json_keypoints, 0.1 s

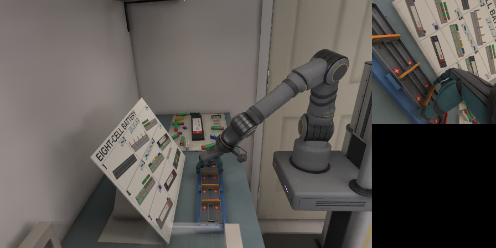R 463 161 896, 0 -20 -98, 100 1 0, 44, tips 13 1 105, 12 77 105, 5 36 59. Base. Camera 461 853 1389, 9 -91 -41, -100 -8 -6
{"arm": {"points": [462.6, 184.7, 1013.1, 430.8, 160.4, 895.6, 494.4, 161.0, 895.5], "thumb": [12.6, 0.5, 104.9], "index": [12.4, 77.0, 105.5], "middle": [5.2, 36.4, 59.3]}, "base": [0.0, 0.0, 0.000]}

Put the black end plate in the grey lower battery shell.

{"arm": {"points": [462.6, 184.8, 1013.2, 431.0, 160.4, 895.7, 494.2, 161.0, 895.6], "thumb": [12.6, 1.1, 104.9], "index": [12.5, 77.6, 105.4], "middle": [5.2, 36.4, 62.2]}}
